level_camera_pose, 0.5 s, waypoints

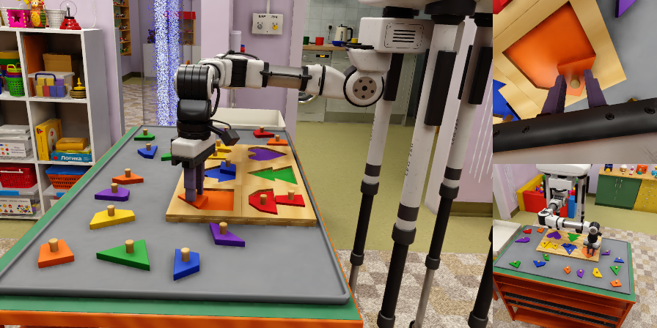R -93 344 771, 0 100 0, -30 0 -95, 28. Base. Camera 388, 1 34 94, 100 -4 0
R477586443500600500470500405028 B500500500

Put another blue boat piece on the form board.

R470576456500600500450500413028 B499500500
